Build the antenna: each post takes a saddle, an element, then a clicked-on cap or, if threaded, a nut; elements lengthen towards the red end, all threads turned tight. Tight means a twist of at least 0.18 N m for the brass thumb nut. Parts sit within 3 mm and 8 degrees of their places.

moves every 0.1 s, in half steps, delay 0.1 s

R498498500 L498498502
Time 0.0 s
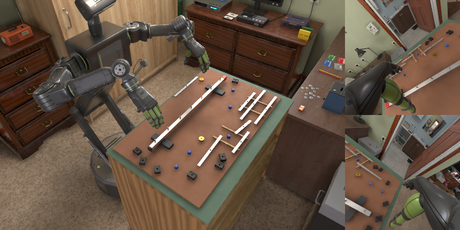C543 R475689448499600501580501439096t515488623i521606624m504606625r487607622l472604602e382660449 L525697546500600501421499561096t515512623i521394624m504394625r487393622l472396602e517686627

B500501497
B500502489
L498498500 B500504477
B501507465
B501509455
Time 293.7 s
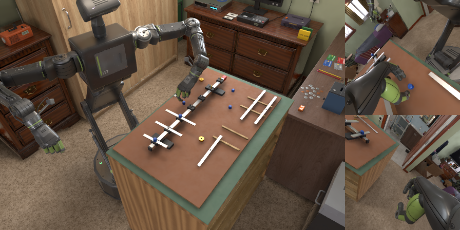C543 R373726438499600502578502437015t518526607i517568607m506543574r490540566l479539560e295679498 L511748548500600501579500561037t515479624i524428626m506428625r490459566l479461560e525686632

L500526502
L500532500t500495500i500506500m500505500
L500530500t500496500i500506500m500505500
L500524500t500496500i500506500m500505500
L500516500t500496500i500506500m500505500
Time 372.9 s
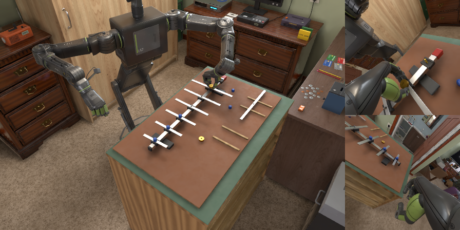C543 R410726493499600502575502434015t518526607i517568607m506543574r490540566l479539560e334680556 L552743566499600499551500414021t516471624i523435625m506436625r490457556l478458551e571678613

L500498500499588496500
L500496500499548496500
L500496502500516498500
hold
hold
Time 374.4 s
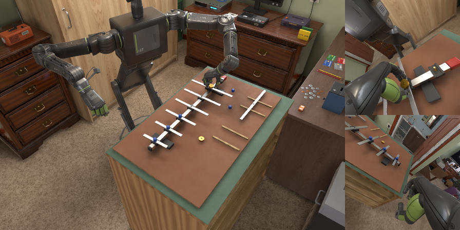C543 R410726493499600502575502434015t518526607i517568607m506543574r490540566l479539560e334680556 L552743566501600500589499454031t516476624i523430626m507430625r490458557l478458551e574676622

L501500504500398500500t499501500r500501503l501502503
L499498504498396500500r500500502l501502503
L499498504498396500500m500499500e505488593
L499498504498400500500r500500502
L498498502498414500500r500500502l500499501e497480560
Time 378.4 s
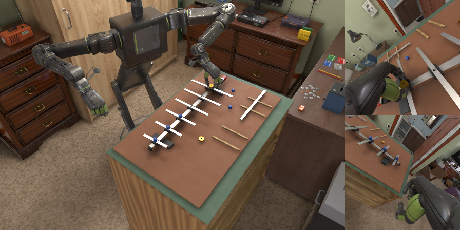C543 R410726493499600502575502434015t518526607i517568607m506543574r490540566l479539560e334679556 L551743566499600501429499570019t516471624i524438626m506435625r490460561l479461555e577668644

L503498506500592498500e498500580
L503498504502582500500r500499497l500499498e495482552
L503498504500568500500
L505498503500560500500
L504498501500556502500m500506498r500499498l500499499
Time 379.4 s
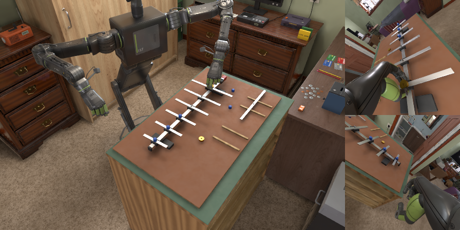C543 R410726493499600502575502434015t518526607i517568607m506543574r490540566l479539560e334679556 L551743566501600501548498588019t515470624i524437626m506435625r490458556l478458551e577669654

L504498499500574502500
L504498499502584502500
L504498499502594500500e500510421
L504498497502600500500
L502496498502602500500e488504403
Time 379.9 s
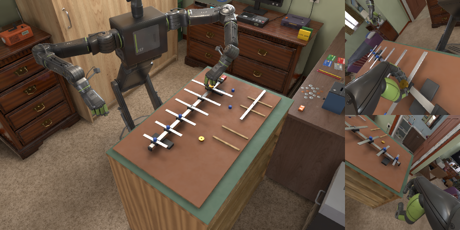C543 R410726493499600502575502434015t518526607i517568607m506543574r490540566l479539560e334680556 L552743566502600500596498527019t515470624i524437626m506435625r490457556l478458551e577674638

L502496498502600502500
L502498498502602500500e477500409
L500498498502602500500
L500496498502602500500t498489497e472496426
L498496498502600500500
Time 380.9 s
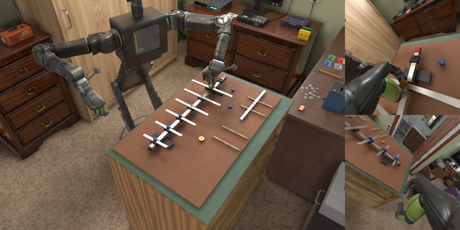C543 R410726493499600502575502434015t518526607i517568607m506543574r490540566l479539560e334680556 L552743566500600499497499400019t515470624i524437626m506435625r490457556l478458551e567671607

hold
hold
L496496501500494500500t499491498i499506498m500504499
L496496501500480500500t500497499i499502499m500502499
L496496501498446500500t500501500i500499500m500499500
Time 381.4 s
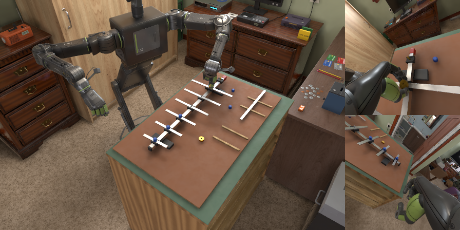C543 R410726493499600502575502434015t518526607i517568607m506543574r490540566l479539560e334679556 L552743566500600499496499400020t514470624i524438626m506435625r490457556l478458551e567671607

L498498500498412500500t500503500i500497500m500497500e514516522
L498498502500396502500t500505500i500496500m500496500
L498498502500392502500i499493499m500496499r500501502l500501501e522510545
L500498502498392502500i499494499m500498500r500502506l501502505
L501496504498392502500i499497500r500501505l500502504e527502572
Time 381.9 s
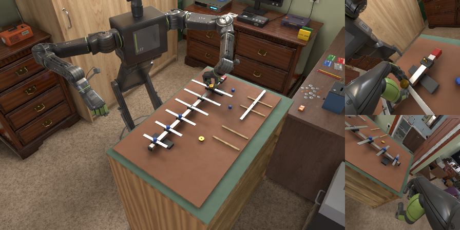C543 R410726492499600502575502434015t518526607i517568607m506543574r490540566l479539560e334679556 L552743565501600500573499432031t514475624i524431625m506429625r490458557l478459551e573675618

L501498506498396502500r500501503l501502505
L501498506498394500500i500501500m500501500r500500502l501501504e522498589
L501498504498394500500i500501500r500500502l501501504
L501498504498394500500t501501501r500500502l500500502e511494592
L499498504498396500500r500500502l500500501
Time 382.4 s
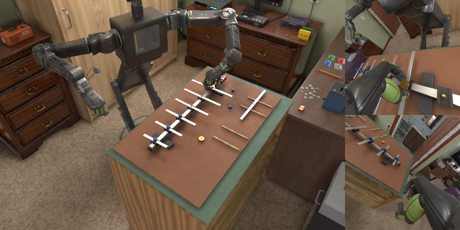C543 R410726493499600502575502434015t518526607i517568607m506543574r490540566l479539560e334679556 L552743566502600501597498526032t514476624i524429625m506430625r490459563l479461559e578674642

L499496504498400500500r500500502e498480580
L498498502498416502500r500500502
L498498502498432502500
L498498502498440500500
L498498502498442500500e495488519
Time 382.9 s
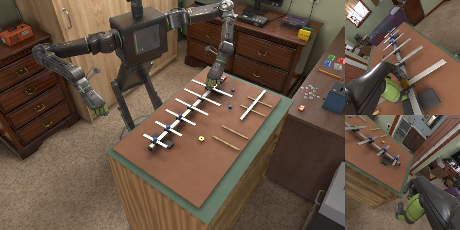C543 R410726493499600502575502434015t518526607i517568607m506543574r490540566l479539560e334679556 L552743566500600501553499585033t515477625i523429625m506430625r490459565l478461559e577670654

L496498503500442500500e499508516
L498498500500440500500e502526512
L500500500498440500500e503530508
L502500500498434500500
L502498500500426500500
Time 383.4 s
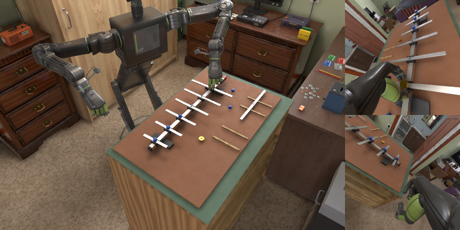C543 R410726493499600502575502434015t518526607i517568607m506543574r490540566l479539560e334679556 L551743566500600501495499600033t515477625i523429625m506430625r490459565l478461559e577674658

L500498500498420500500
L500498500498408500500
L500498498498398502500
L500498498498394502500e494498389
L500500500500394500500
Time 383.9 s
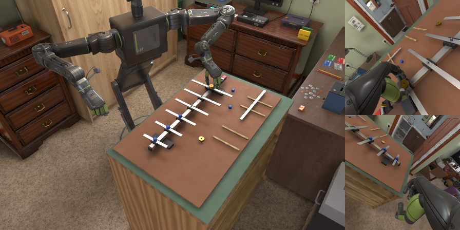C543 R410726493499600502575502434015t518526607i517568607m506543574r490540566l479539560e334679556 L551743566499600500421499561033t515477625i523429625m506430625r490459565l478461559e577675638

L500498500502394500500
L500500502502394502500e472490403
L500500502500392502500e463454407
L500496502500400500500e464446427
L500494502500438500500
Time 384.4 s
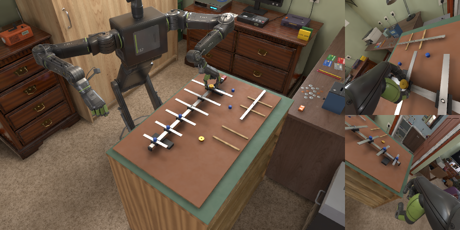C543 R410726492499600502575502434015t518526607i517568607m506543574r490540566l479539560e334679556 L552743566500600499406499467032t515477625i523429625m506430625r490459565l478461559e570670613

hold
L501500504500496502500
hold
Lt500494500i500505500m500505500
L500498502500504500500
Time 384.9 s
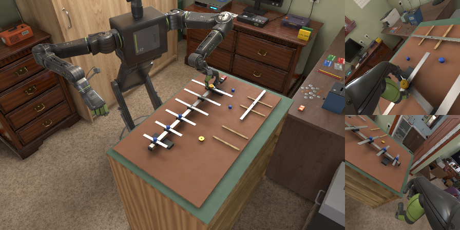C543 R410726493499600502575502434015t518526607i517568607m506543574r490540566l479539560e334680556 L552743566499600499414499450032t515477625i523430625m506430625r490459565l478461559e569670611

L500500502500508500500t500494500i500505500m500505500
L500500502500512500500t500494500i500501500m501500500
L500498502500514500500t500497500
L500498502500518500500t500495498i500504499m500503499
L502500502500526500500t500491497i499507498m499506498r500500498l501499498e504488511
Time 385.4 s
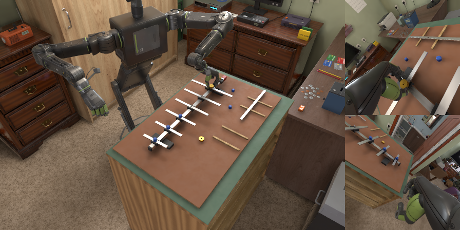C543 R410726493499600502575502434015t518526607i517568607m506543574r490540566l479539560e334680556 L551743566499600500410499457023t515470625i524433626m507433626r490459565l478461559e570669612

L503500504500556500500t501488496i499508498m499508497r500500497
L501498504500588498500l501499497
L501498504500600498500r500500497e523486571
L501498504500602500500t500488496r500500497l500500498
L500498502500604500500l500500498e523496602
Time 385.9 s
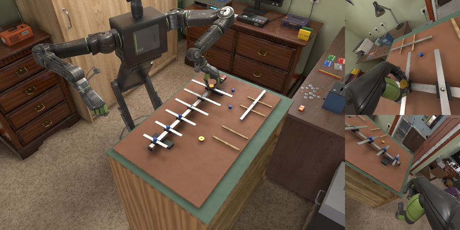C543 R410726493499600502575502434015t518526607i517568607m506543574r490540566l479539560e334679556 L551743566499600500401499517020t516470624i524435625m505435625r490459562l479460556e573666623

L500498502500604498500r500499497l500500498e518518611
L500498502500602498500
L503498504500598500500t499491498i499504499m501503499r500499497l500499498
L502498502502586500500t499489497m501504499l500499498
L502498502502574500500t499488497i499505499m501505499r500499498l500499498
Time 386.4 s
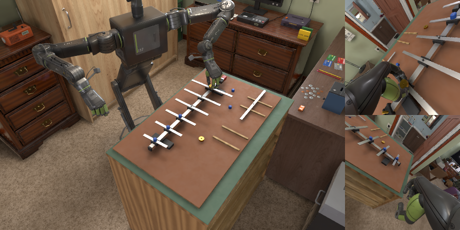C543 R410726493499600502575502434015t518526607i517568607m506543574r490540566l479539560e334680556 L551743566500600501466499594020t516470624i524435625m506435625r490458558l478459553e577669654

L502498502500568500500i499506498e496486521
L502498502500562500500t499490497i499505498m500505498r500499499l500499499
L502498500500556500500t499491498i499505499
L502498500500554500500t499490497e502514498
L502498502500556500500t499488497i499506499
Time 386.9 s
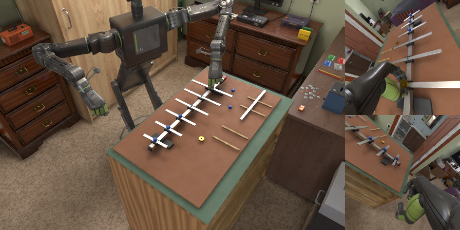C543 R410726493499600502575502434015t518526607i517568607m506543574r490540566l479539560e334679556 L551743566500600501520499598020t516470624i524435625m506435625r490457556l478458551e576666656

L502498502500562500500t499487496
L502498500502566500500m500506498
L500498500502572500500t498489497
L500498500502586500500
L500498500502598500500e502516420
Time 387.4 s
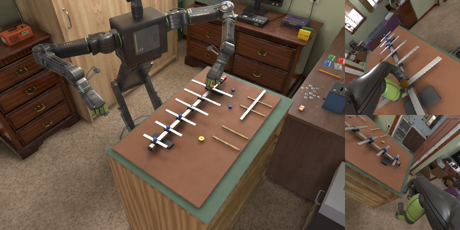C543 R410726493499600502575502434015t518526607i517568607m506543574r490540566l479539560e334680556 L552743566501600500577499564020t516469624i524435626m506435625r490457556l478458551e578674648

L500498500502604502500
L500498500502606500500e489502404
L500498500502606500500
L500498500502606500500
L498498500502606500500e474500411
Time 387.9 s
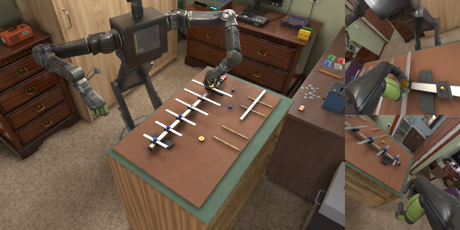C543 R410726493499600502575502434015t518526607i517568607m506543574r490540566l479539560e334680556 L552743566501600499596499473020t516469624i524434626m506435625r490457556l478458551e575676624

L498498500502606498500
L498498500502606498500e472490434
L498498500502606498500
L498496502501604496500e476482456
L498496502501596496500
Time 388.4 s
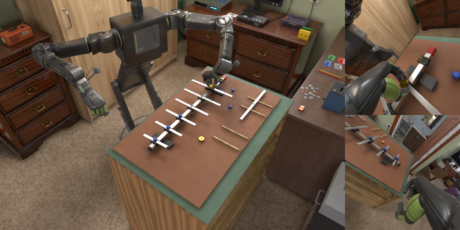C543 R410726492499600502575502434015t518526607i517568607m506543574r490540566l479539560e334679556 L552743565500600498530499405020t516469624i524435626m506434625r490457556l478458551e568673609

L498496502502562498500
L500496502502524500500
L500498502t498491497m500505498
Lt498493498i499505499m500504499
L498496502500498498500t499494498i499503499m500503499
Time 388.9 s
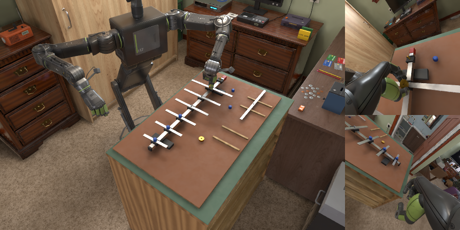C543 R410726493499600502575502434015t518526607i517568607m506543574r490540566l479539560e334680556 L552743566500600499492499400020t515470624i524435626m506434625r490457556l478458551e567672607

L498496502500494498500t500498500i500501500m500501500
L500498502500482500500t500501500i500499500m500499500
L500498502498448502500t500503500i500497500m500497500
L500498502498412500500t501505500i500495500m500495500e512508522
L503500504500396500500t500505500r500501502l501502502
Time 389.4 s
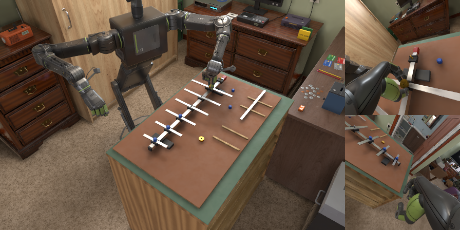C543 R409726492499600502575502434015t518526607i517568607m506543574r490540566l479539560e334680556 L552743565500600499521499402025t515472624i524432626m506432625r490457556l478458551e569673609

L503498504500394502500m500499500r500502506l500501503
L501498506498394502500i499500500r500501504l501502506e528504562
L501498506498394500500r500501503l500501503
L501498504498396500500r500500502l501502503
L501500504498394502500l501501503e522500587
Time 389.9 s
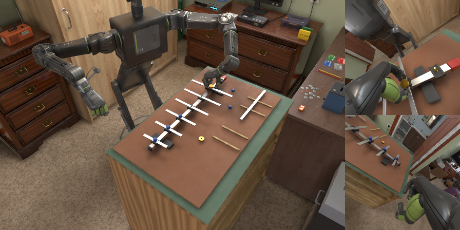C543 R410726493499600502575502434015t518526607i517568607m506543574r490540566l479539560e334679556 L552743566501600500594499466032t515476624i523429626m506430626r490459561l478460556e575676627

L499498504498394500500r500500502
L499498506498396500500r500500502
L499498506498396500500r500500502l500500501e504490591
L501498504498400500500r500500502
L498498502498416500500e495476552
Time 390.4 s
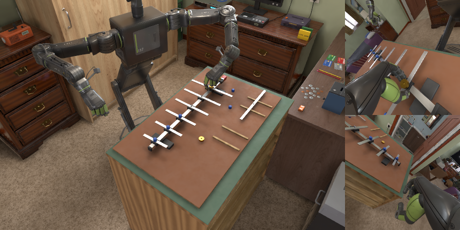C543 R410726493499600502575502434015t518526607i517568607m506543574r490540566l479539560e334679556 L552743566501600501579498561032t515476624i523429626m506430626r490459564l479461559e578673651

L498498502498432500500r500501501
L498498500498440500500
L498500502500442500500
L498498502500442500500e499508516
L498498502498440502500e501528518
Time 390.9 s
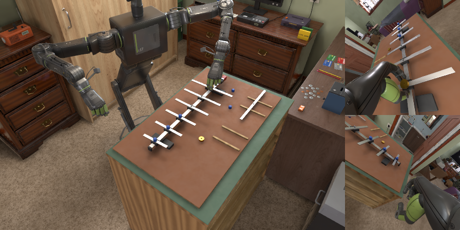C543 R410726493499600502575502434015t518526607i517568607m506543574r490540566l479539560e334679556 L551743566501600501528499596032t515476624i523429626m506430626r490460566l479461559e577669657

L498500502498440502500e501534506
L500498500500432500500e505530495
L502498500500422500500
L502498498498414500500
L500498498498404500500
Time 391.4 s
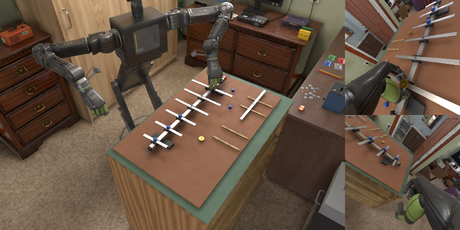C543 R410726493499600502575502434015t518526607i517568607m506543574r490540566l479539560e334679556 L551743566499600501464498593032t515476624i523429626m506430626r490460566l479461559e578676653

L500498498498396500500e499500396
L500498500500392500500
L500500500500392500500
L500500500500394500500e476504393
L498500502502396502500e470478402
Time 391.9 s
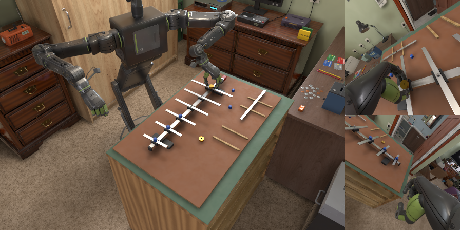C543 R410726492499600502575502434015t518526607i517568607m506543574r490540566l479539560e334679556 L551743566499600499402499521032t515476624i523429626m506430626r490460566l479461559e575678625

L500498502502394502500e463454409
L500498502500406500500e465446431
L500496502500446500500
hold
hold
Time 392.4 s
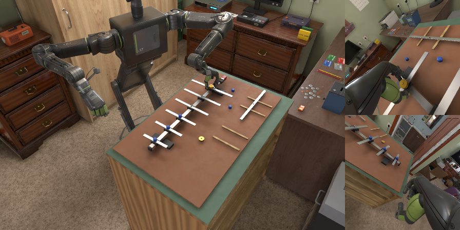C543 R409726492499600502575502434015t518526607i517568607m506543574r490540566l479539560e334680556 L551743565500600499413500450032t515476624i523429626m506430626r490460566l479461559e569669611

L503498504500500500500
Lt500495500i500507500m500505500
L500500500500504500500e497494496
L500500502500510500500t500495500i500507500m500505500
L501498504500512500500t500495500i500502500m500501500
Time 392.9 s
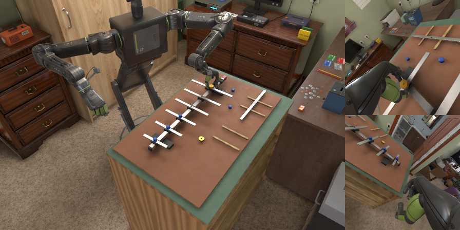C543 R410726492499600502575502434015t518526607i517568607m506543574r490540566l479539560e334679556 L552743566500600500412500452023t515472624i523435626m506433626r490460566l479461559e569669611

L501498504500514500500t500498500i500502499
L498498502500518500500t500496499i500505499m500503499
L500500502500532500500t500491497i499507498m500506498r500499498l500499498
L501500504500566500500t500488496i499509497m500508497r500500497l501500497
L501498504500594500500r500500497l501500497e521482561
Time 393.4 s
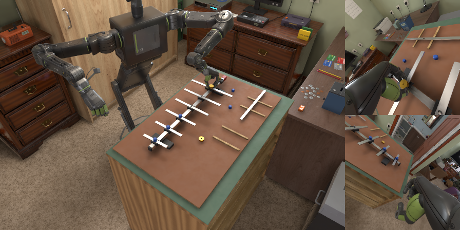C543 R410726492499600502575502434015t518526607i517568607m506543574r490540566l479539560e334679556 L552743566500600500403500474020t516470624i524437626m506435625r490460565l479461558e571667616

L501498504500604500500t500487497i499508498r500500497l501499497
L501498504500606500500r500500497l500500497e523490593
L499498504500608500500r500500497l500500498
L501498504500608498500t500487496r500500497l500500498e520524622
L503498506500602498500
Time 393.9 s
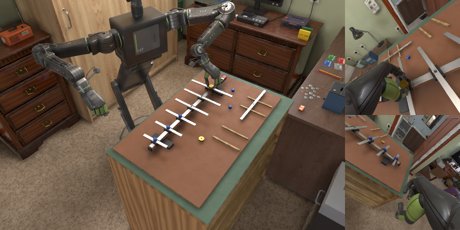C543 R410726493499600502575502434015t518526607i517568607m506543574r490540566l479539560e334679556 L551743566499600501426499567019t516470624i524437626m506435625r491460560l479461554e577667642

L503498506500596500500
L503498504500582500500r499499498l500499499
L503498504500568500500e496488533
L503498504500562500500
L504498501500558500500t499488497r500499499l500499499
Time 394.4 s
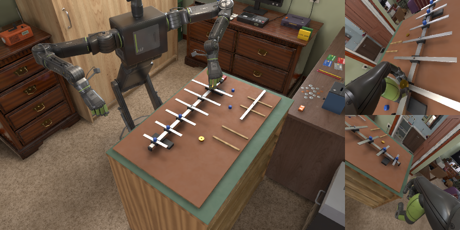C543 R410726493499600502575502434015t518526607i517568607m506543574r490540566l479539560e334679556 L551743566501600501497499600019t516470624i524437626m506435625r490459557l479460552e576667656

L504498501500556502500e500510502
L504498501500554502500e504534499
L504498501500554502500r500498499e506538497
L504498501502562500500e506538487
L504498501502572500500e507550470
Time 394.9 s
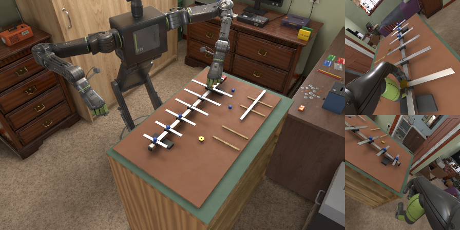C543 R410726493499600502575502434015t518526607i517568607m506543574r490540566l479539560e334680556 L551743566501600501549499587019t516470624i524437626m506435625r490457556l478459551e577673655

L502498500500574502500
L502498500499548504500
L502498500500518502500
Lt497488496m500505498
hold
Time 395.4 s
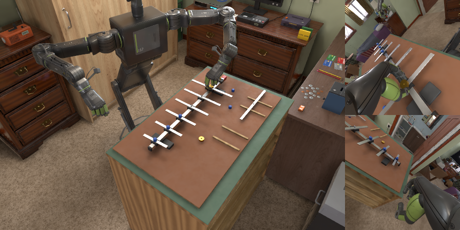C543 R410726493499600502575502434015t518526607i517568607m506543574r490540566l479539560e334679556 L551743566501600500581499559019t517470624i524437626m506436625r490457556l478459551e578679650

Lt497484495i498510497m500507498
L502496500500504502500t498472489i497516494m500512495r500501501l500500501
L502496500500516500500t500464484i497520492m499517493r500500501
L502498498500548500500m499517492
L502498498502578500500t500465483i497521492m499518492r500500499l500500499
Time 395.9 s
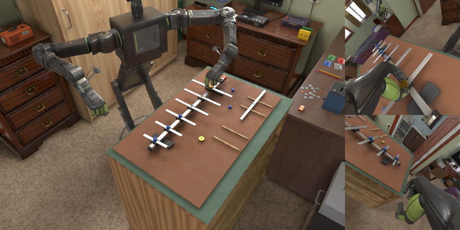C543 R410726493499600502575502434015t518526607i517568607m506543574r490540566l479539560e334679556 L552743566501600500586499550017t517469624i524438626m506436625r490457557l478459552e578680646

L501498496502590500500e495504416
L501496496500592500500
L500496498500594500500e486500413
L500498498502594500500
L498496498502594498500t495466484r499499500e476492423
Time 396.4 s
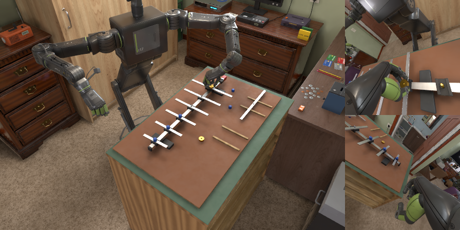C543 R410726493499600502575502434015t518526607i517568607m506543574r490540566l479539560e334679556 L552743566501600499597499477015t520468624i527438626m505437625r490458556l478459551e576680629

L498496498502596498500
L498496500502594498500t488468485
L498496500500588500500e480492455
L498496500500558500500t486469484
hold
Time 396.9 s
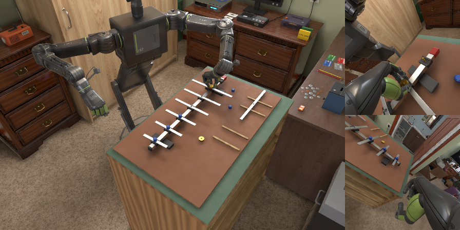C543 R410726492499600502575502434015t518526607i517568607m506543574r490540566l479539560e334679556 L552743566500600499542499409012t526465623i527438626m504439625r489457556l478459551e570679611

Lt484469484i494521491
hold
Lt490475489i495516494m501513494
Lt495492498i498505499m501504499
Lt500501500i500499500m500499500
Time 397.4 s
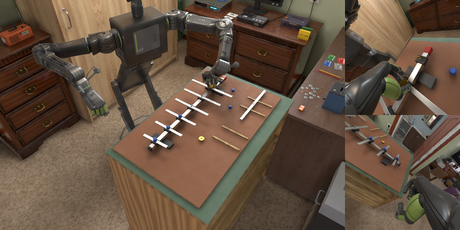C543 R410726493499600502575502434015t518526607i517568607m506543574r490540566l479539560e334679556 L552743566500600499539499408012t526465623i527439626m503439625r489457556l478459551e570679611

Lt500503500i500497500m500497500
Lt499505500i500496500m500495500
Lt492512501i500490499m501488500r500502503l501501504
Lt489511501i499491499m501488500r500501503l501501503
Lt491507501i497495499m503495500r500502506l501502506
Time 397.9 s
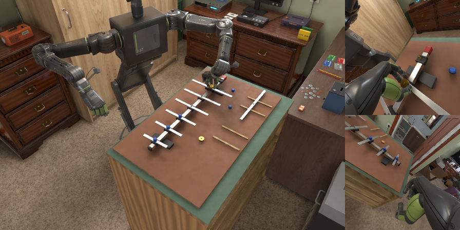C543 R410726492499600502575502434015t518526607i517568607m506543574r490540566l479539560e334679556 L552743565500600499538499408025t525472624i527432626m503432625r490457557l478459552e570679611

Lt495502500i497500500m502501500r500501503
Lt498500500i498502500r500500502l500500503
Lr500500502l500500502
Lt499500500
Lr500500502l501500502
Lr500500502
